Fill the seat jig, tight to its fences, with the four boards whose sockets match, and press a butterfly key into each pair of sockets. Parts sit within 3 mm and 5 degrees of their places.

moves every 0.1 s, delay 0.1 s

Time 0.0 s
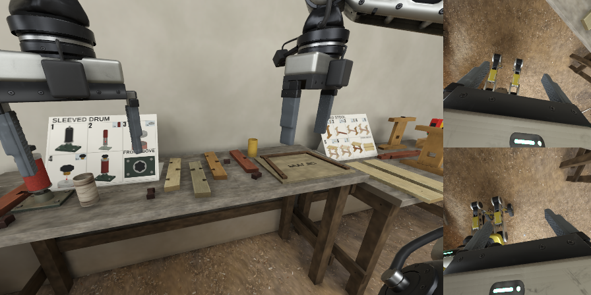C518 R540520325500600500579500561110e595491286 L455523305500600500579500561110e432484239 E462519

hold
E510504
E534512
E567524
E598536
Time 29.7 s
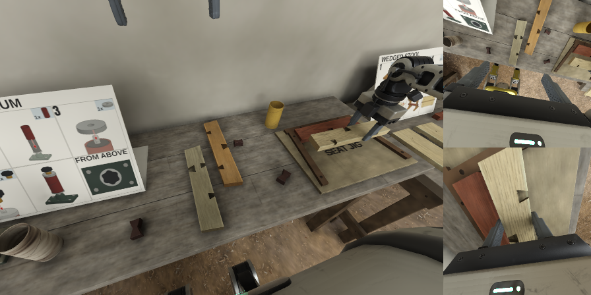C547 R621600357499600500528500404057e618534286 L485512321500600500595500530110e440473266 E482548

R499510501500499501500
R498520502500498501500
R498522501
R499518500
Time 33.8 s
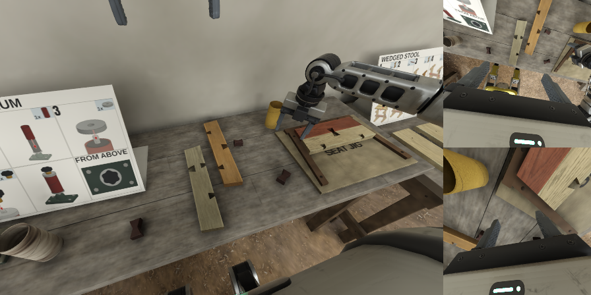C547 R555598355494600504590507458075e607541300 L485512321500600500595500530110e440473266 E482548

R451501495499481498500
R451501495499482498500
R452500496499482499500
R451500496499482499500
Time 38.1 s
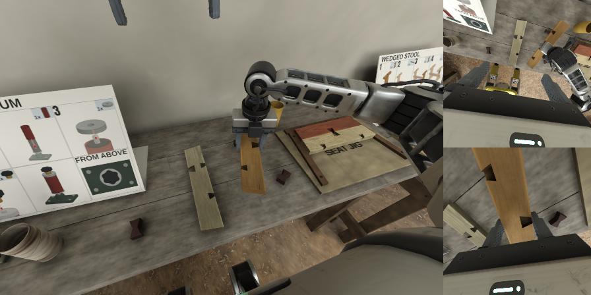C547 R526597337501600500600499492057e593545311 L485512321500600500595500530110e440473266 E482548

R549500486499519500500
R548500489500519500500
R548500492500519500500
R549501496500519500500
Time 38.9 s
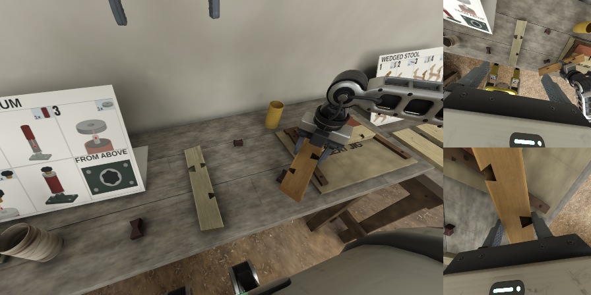C547 R569598329500600498578499438057e621532281 L485512321500600500595500530110e440473266 E482548

R550500508500519499500
R550500511500519499500
R550500513500519499500
R550500516500519500500
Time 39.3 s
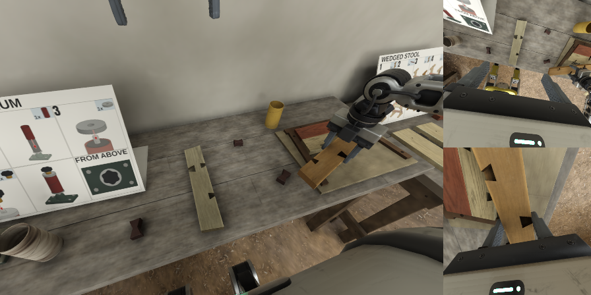C547 R594598333500600498554499416057e625525271 L485512321500600500595500530110e440473266 E482548

R548500518500518500500
R540500516501515499500
R530500512501511499500
R516500507
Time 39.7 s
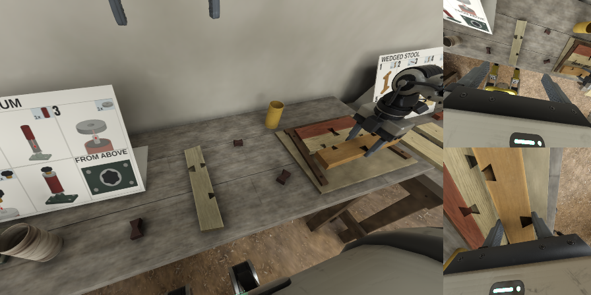C547 R613598340500600499531499405057e624526271 L485512321500600500595500530110e440473266 E482548

R504501503500501500500
R499501501
hold
hold
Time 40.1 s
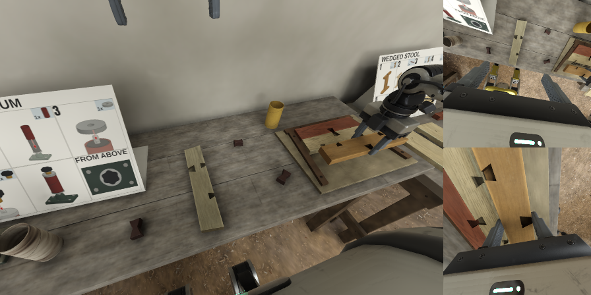C547 R616599341499600499528499404057e624526272 L485512321500600500595500530110e440473266 E482548

R499511500
R498522500
R499523500
R500518500
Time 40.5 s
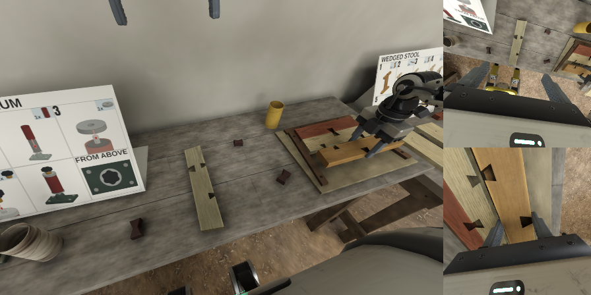C547 R615605341499600499528499404057e624528274 L485512321500600500595500530110e440473266 E482548

R500512500
R500509500500500500510
R500504500500500500509
hold
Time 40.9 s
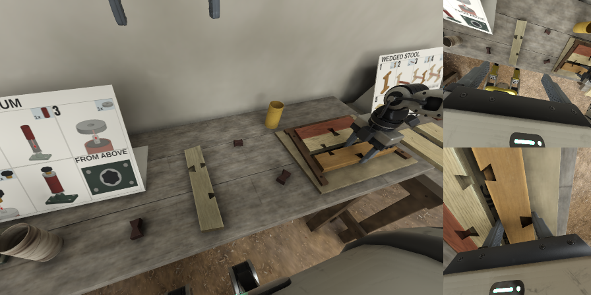C547 R616610341500600499528499404067e623529275 L485512321500600500595500530110e440473267 E482548

hold
hold
hold
R499498501508500502500
R499496501515500505500
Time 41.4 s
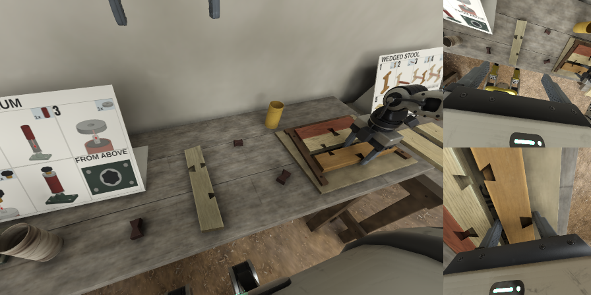C547 R615610341498600503528504404066e624528273 L485512321500600500595500530110e440473266 E482548

R501494499518500506500e508484472
R500494501517500505500
R497497509511500503500
R495500515
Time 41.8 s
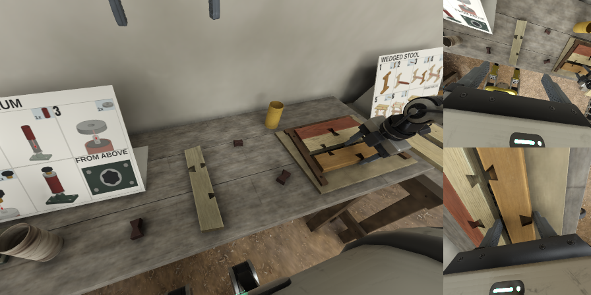C547 R615608342492597525527526407066e626523265 L485512321500600500595500530110e440473267 E482548

R495500517
R496500513
R498500506
R498499505
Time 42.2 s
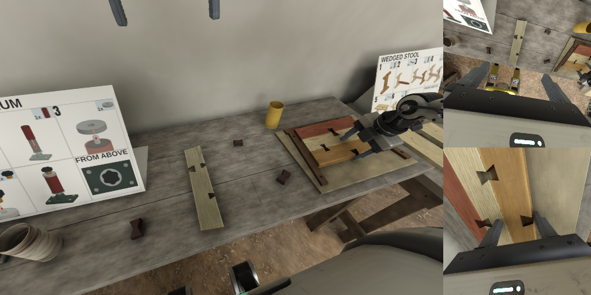C547 R614609347492596525527526408068e625525268 L485512321500600500595500530110e440473267 E482548

hold
hold
E509500
E532500
E564500
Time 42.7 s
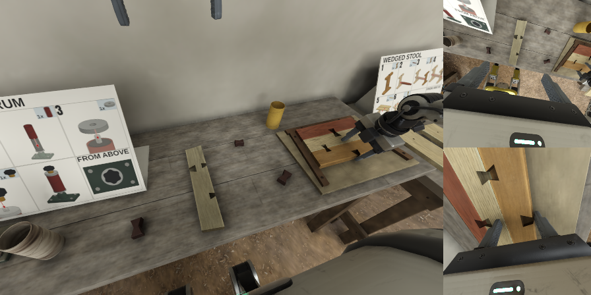C547 R616609345493597525525526407068e626525266 L487512321500600500596500528110e440473268 E483548

E595500
E615500
E618500
E602500
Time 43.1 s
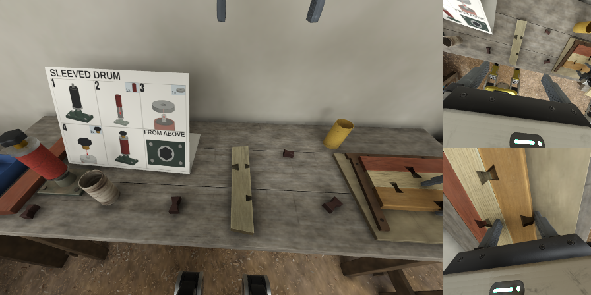C547 R655609280505597526480526405068e628525206 L529512318500600500598500482110e464473291 E510548

E570500
hold
hold
hold
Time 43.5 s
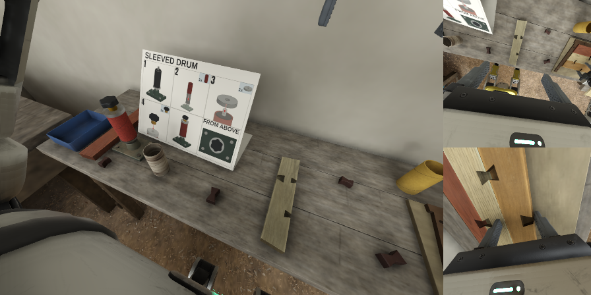C547 R662609243511597524459526413068e619525177 L548512309500600500591500459110e479473298 E523548

hold
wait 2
R501499504 L498501502500500500460
R499497500 L489506508
R498492496501500500500 L478511516
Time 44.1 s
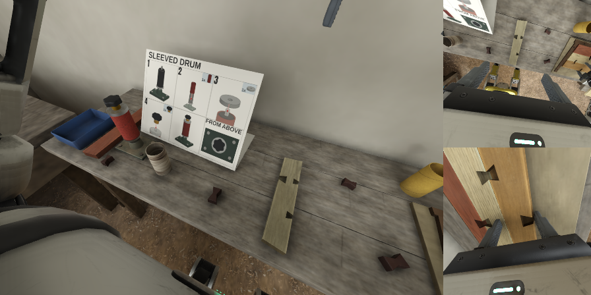C547 R662609242511596524458526413068e618525175 L548513309500600500591500458084e477473300 E524548

R497478495499500501500 L467516523
R498465496496500502500 L461518526e461502517
R496456498495500502500 L459519526e459504514
R493454499494500502500 L458519526e460507513
